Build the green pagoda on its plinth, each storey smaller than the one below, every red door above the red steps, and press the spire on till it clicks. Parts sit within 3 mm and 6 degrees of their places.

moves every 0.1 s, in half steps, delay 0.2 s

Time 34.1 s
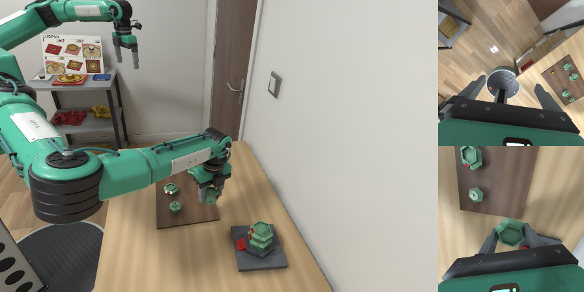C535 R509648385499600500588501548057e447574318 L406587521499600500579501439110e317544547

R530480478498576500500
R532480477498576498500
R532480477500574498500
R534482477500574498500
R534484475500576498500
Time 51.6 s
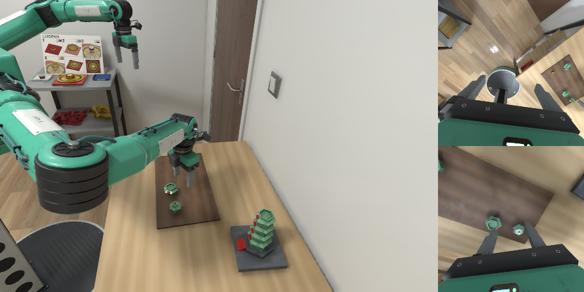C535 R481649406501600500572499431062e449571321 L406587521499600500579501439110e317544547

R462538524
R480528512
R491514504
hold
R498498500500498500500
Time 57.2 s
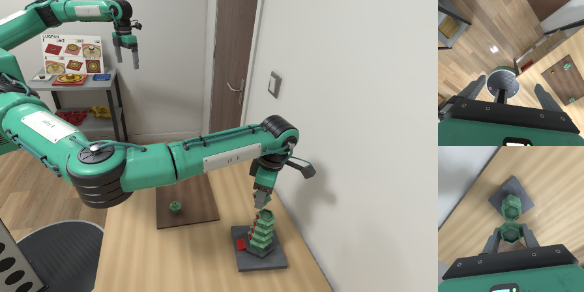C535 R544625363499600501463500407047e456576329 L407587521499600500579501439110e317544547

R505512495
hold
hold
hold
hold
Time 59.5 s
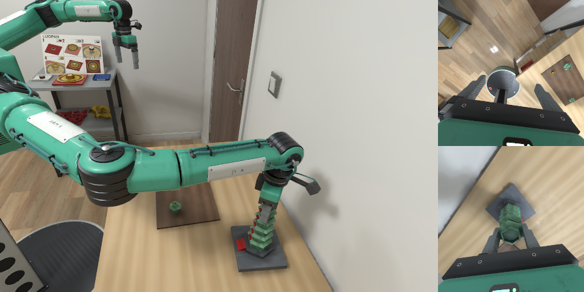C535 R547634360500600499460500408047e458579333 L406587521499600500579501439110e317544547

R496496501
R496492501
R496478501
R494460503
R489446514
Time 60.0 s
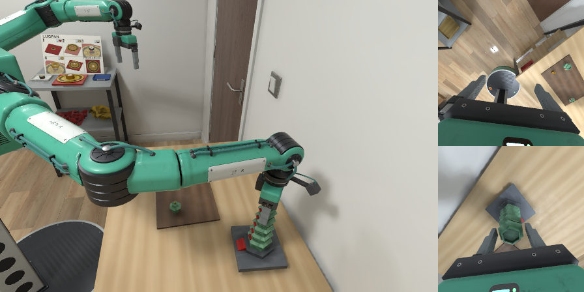C535 R548634360500600499460499408062e458579333 L406587521499600500579501439110e317544547

R478440531500500500495
R462454558
R448474579
R440494591
R439506593
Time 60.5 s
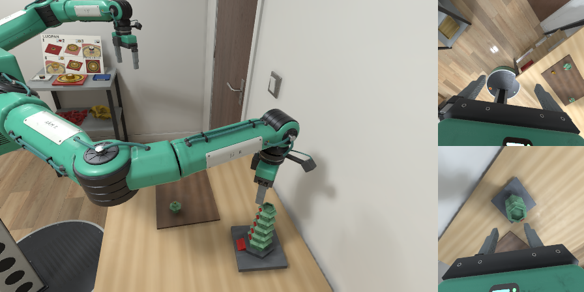C535 R542622369500600499460500408057e458577332 L406587521499600500579501439110e317544547

R441516595500502502500
R441522593
R441528593
R442528591502502500500
R440530591e520516529
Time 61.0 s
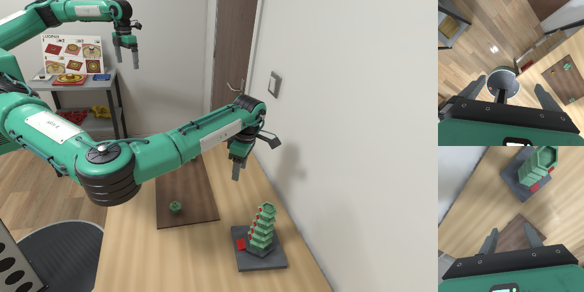C535 R527625394500600499460499409057e458578332 L406587521499600500579501439110e317544547

R442530589e521516533
R442532591e522518539
R442532591500502502500
R442532589
R442534589
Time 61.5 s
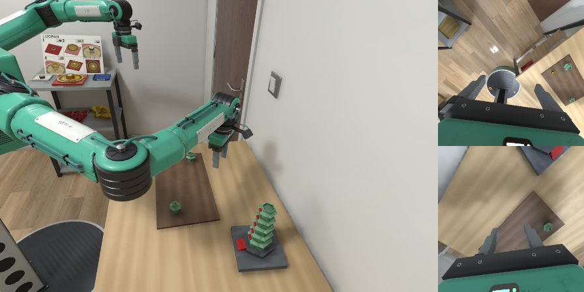C535 R513635418500600499459499409057e462582339 L406587521499600500579501439110e317544547

R442532589502502500500
R442532589
R442532591
R444532590
R444536588500502500500e517530574
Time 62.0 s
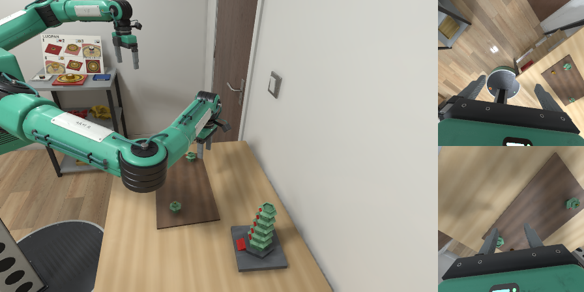C535 R498644441500600500457500410057e467589352 L406587521499600500579501439110e317544547

R445540582
R453540570
R462540554
R478532533
R487526517
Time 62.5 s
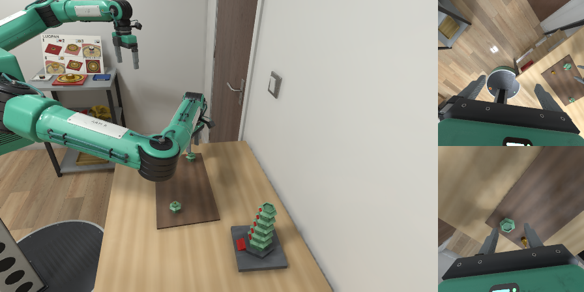C535 R485656464499600499456499410057e471599372 L406587521499600500579501439110e317544547

R493514505
hold
hold
hold
R498512500500502500500
R500528502
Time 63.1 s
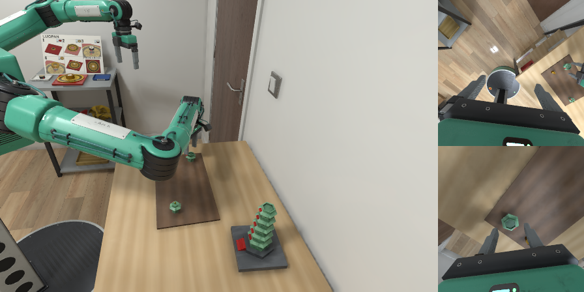C535 R483659466499600500456499410057e471601374 L406587521499600500579501439110e317544547

R500542502502502498500
R498546500502502498500
R496538501
R498524500
R498510500
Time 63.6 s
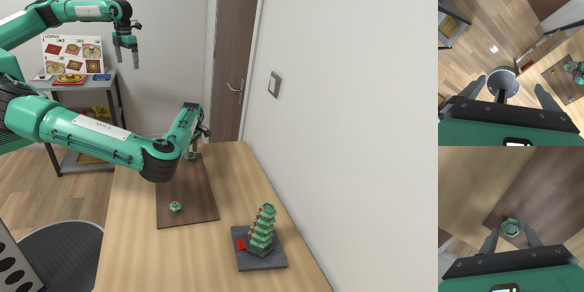C535 R484668466500600500455500411057e470604375 L406587521499600500579501439110e317544547

hold
hold
R498498498500500500460
R498498498500500500460
R498498498500500500460
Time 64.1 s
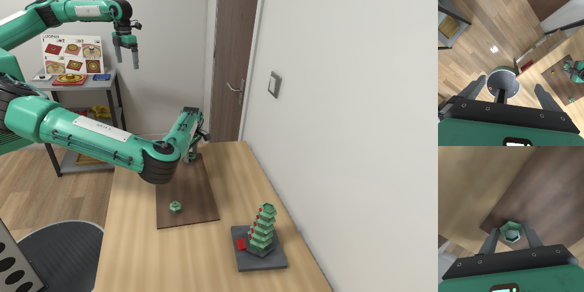C535 R484671467500600500455500411057e470606375 L406587521499600500579501439110e317544547

R498498500500500500490
R498498500500500500490
R498498500500500498490
hold
hold
hold
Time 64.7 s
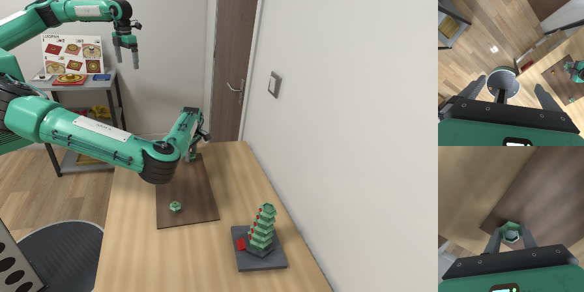C535 R484671467501600500455500411042e470606375 L406587521499600500579501439110e317544547

hold
R498478498
R498456498
R504430491
R510414478
R526416454e503458463
R538426433
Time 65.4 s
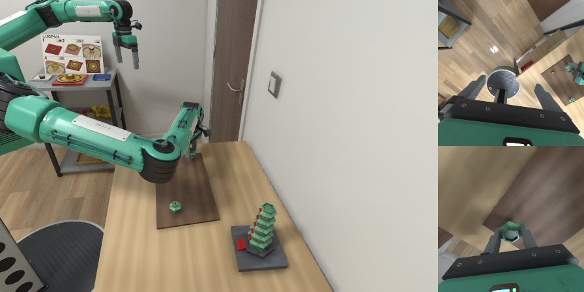C535 R484664466501600500455501411042e470603374 L406587521499600500579501439110e317544547

R547438417500500502500
R548448413
R550452411498498500500
R552454410
R552456410500498500500
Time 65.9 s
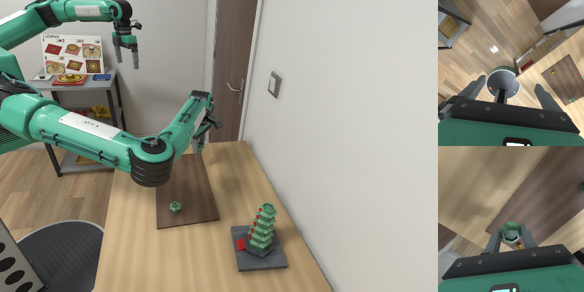C535 R495646448500600501455501411042e469592359 L406587521499600500579501439110e317544547

R553456408500498500500
R551456408500498500500
R551454406
R549454409500498500500
R553454408
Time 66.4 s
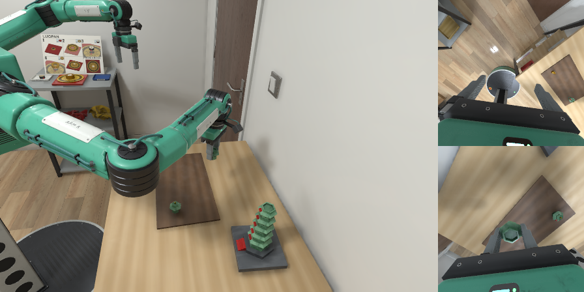C535 R511633422500600501457500410042e463583341 L406587521499600500579501439110e317544547

R552456410498498498500
R552458410498496498500
R551460408
R551462406500498500500
R553466406
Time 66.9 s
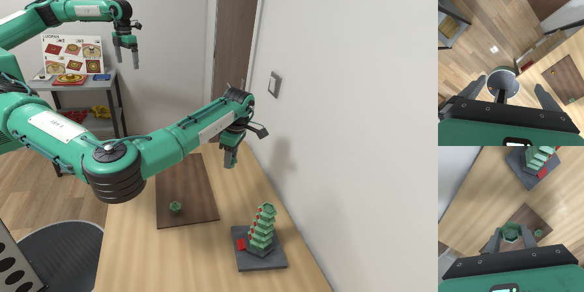C535 R524623400500600500459500409042e459579334 L406587521499600500579501439110e317544547

R555472404
R555480404498498498500
R553490404
R545502418
R536512434
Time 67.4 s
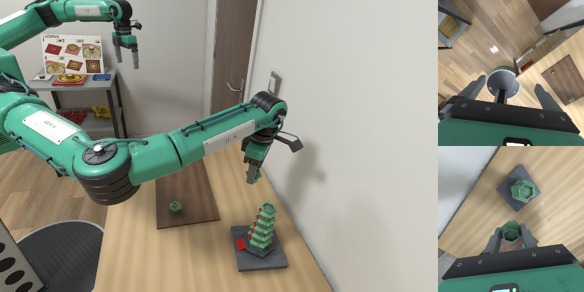C535 R538616375499600500460500408042e458577332 L406587521499600500579501439110e317544547

R523520459
R510522478
R500514492
R498502498
hold
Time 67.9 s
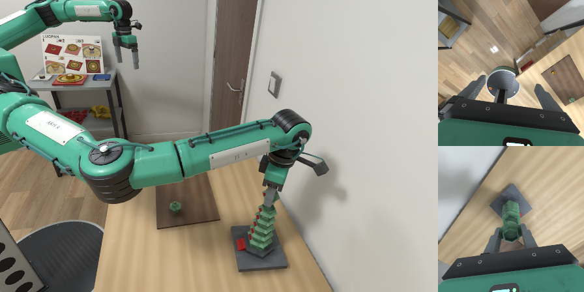C535 R547620360499600500461499408042e459578334 L406587521499600500579501439110e317544547

hold
hold
R496500499502498500500
R496506499
R496508499
R498508498500500498500
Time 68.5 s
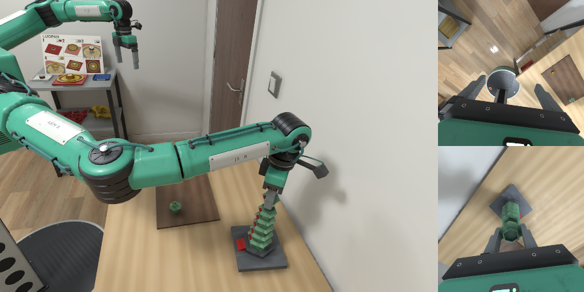C535 R547621360500600500461500408042e459578334 L406587521499600500579501439110e317544547

R498508500
R496508501
R496506501
R496506499
R496508499
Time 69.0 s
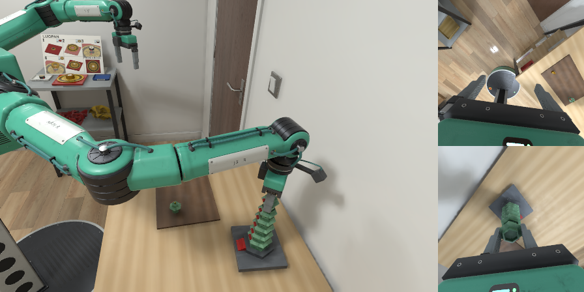C535 R548624360500600500461500408042e458578333 L406587521499600500579501439110e317544547

R496508499
hold
hold
hold
R498500500500500500515
hold
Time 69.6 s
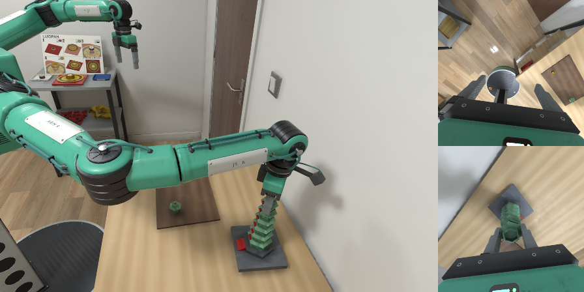C535 R547626360501600500461500408042e458578333 L406587521499600500579501439110e317544547

hold
hold
R496492499
R496478499
R494462501
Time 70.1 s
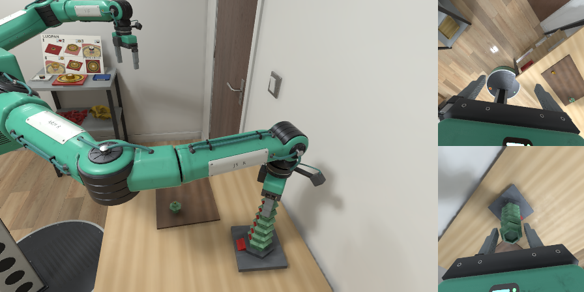C535 R548626360500600500461500408057e458578333 L406587521499600500579501439110e317544547

R483448507
R466442515500500500495
R439452524
R415474535e463478448
R400498542e457478445
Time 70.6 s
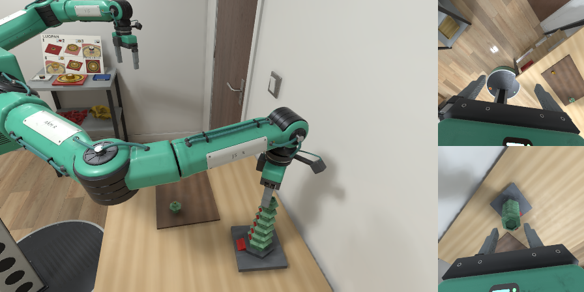C535 R545617362500600500461500408054e457577331 L407587521499600500579501439110e317544547

R400516542e458480453
R404532541502502502500e462478461
R406546541e467484468
R410554540
R414558537
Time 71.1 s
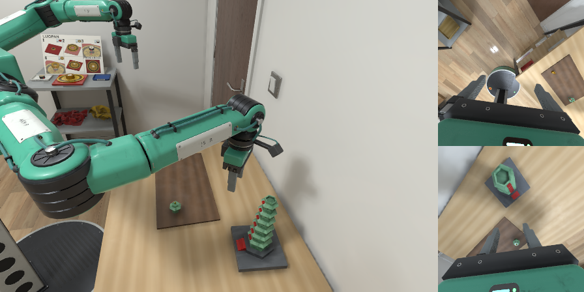C535 R519619373501600500461500408052e444569316 L406587521499600500579501439110e317545547

R417562535500502502500
R419564536
R421566536
R419568534502502502500
R423568533
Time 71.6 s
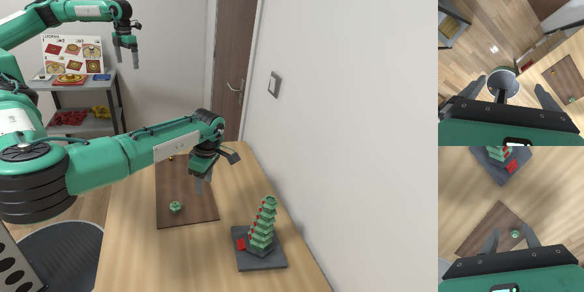C535 R500633382501600500460500408052e439566312 L406587521499600500579501439110e317544547

R427568531500502500500
R440564526
R455556519
R472544512
R485530505
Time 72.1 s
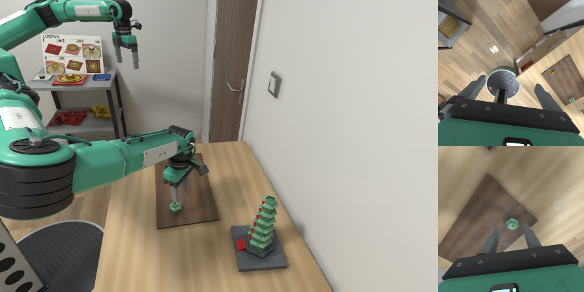C535 R481652390500600500458500409052e441565313 L406587521499600500579501439110e317544547

R492514502
hold
hold
R496512501500502500500
R496530501
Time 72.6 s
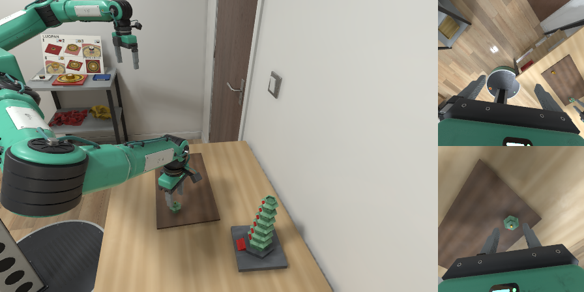C535 R478659392500600500458500409052e443566315 L406587521499600500579501439110e317544547

R496542501
R496546501
R496538501
R496524501
R496510499
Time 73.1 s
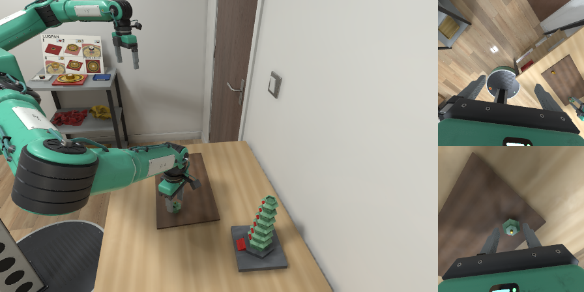C535 R477668392500600500458500409052e446568317 L406587521499600500579501439110e317544547

hold
R498498498
R498498498500500500460
R498498500500500500460
R498498500500500500460
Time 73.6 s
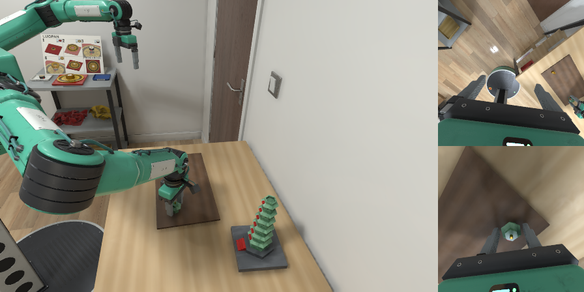C535 R477671392500600500458500409052e447569318 L406587521499600500579501439110e317544547

R498496500500500500490
R498496500500500500490
R498498500500500500490
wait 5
R498478498e492500489
R500456498e484498483
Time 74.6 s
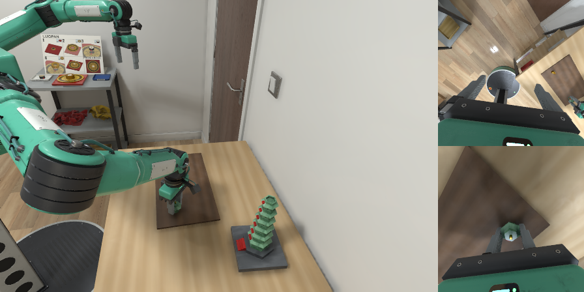C535 R477671392500600500458500409037e447569319 L406587521499600500579501439110e317544547

R506428497
R515408491
R533400483500494500500
R550404476500486500500
R563412469500476500500
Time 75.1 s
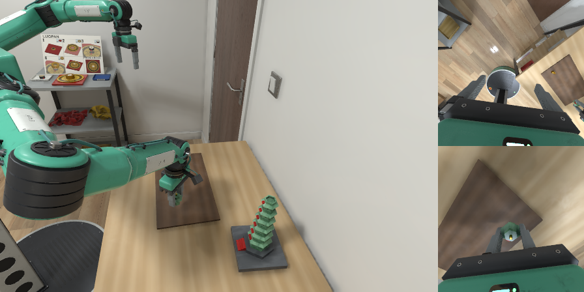C535 R479658391500600500458500409037e442567314 L406587521499600500579501439110e317544547

R569416466500468500500
R573416465500460500500
R573418465500454498500
R572420463500452498500
R572424463500452498500
